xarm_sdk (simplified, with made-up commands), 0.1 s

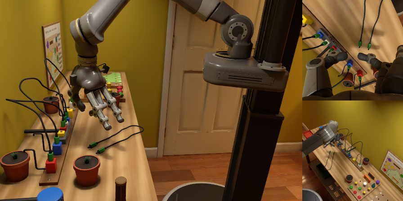R 545 331 129, 8 -9 -99, -92 37 -11, 26, tips 0 -26 158, 30 124 157, 0 24 160, -30 124 158. Camera 190 1060 481, 17 -92 -35, -98 -20 6
arm.set_servo_cartesian([544.7, 330.7, 128.5, -173.8, -3.0, -111.9])
arm.set_gripper_position(146)
arm.move_thumb(0.0, -25.6, 157.6)
arm.move_index(30.3, 124.5, 156.8)
arm.move_middle(0.0, 23.9, 159.8)
arm.move_ring(-30.3, 123.6, 158.0)

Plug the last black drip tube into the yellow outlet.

arm.set_servo_cartesian([543.3, 330.9, 97.3, -182.3, -0.3, -120.2])
arm.set_gripper_position(147)
arm.move_thumb(0.0, -25.5, 157.6)
arm.move_index(30.3, 124.2, 157.3)
arm.move_middle(0.0, 24.1, 160.0)
arm.move_ring(-30.3, 125.1, 157.3)
